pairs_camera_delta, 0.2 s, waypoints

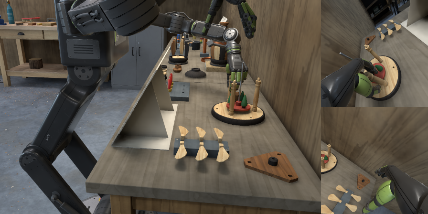R 178 -201 768, -1 93 36, 99 5 -11, 96, tips 15 -12 123, 21 106 124, 4 106 125, -13 107 122, -28 104 102. L 302 -86 1217, -4 93 35, -11 -36 93, 33, tips 15 -23 124, 24 -71 126, 6 -70 125, -10 -40 66, -21 -39 59. Base. Camera 464, 1 -93 -36

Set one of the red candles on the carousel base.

R: position x=+0 y=+0 z=+0 | L: position x=+0 y=-10 z=-3 grip=-1 thumb thumb_x=+0 thumb_y=+0 thumb_z=+0 index index_x=+0 index_y=-1 index_z=+0 middle middle_x=+0 middle_y=+0 middle_z=+0 ring ring_x=+0 ring_y=+0 ring_z=+0 little little_x=-1 little_y=+0 little_z=+0 | base forward=+0 left=+0 turn_left=+0.0
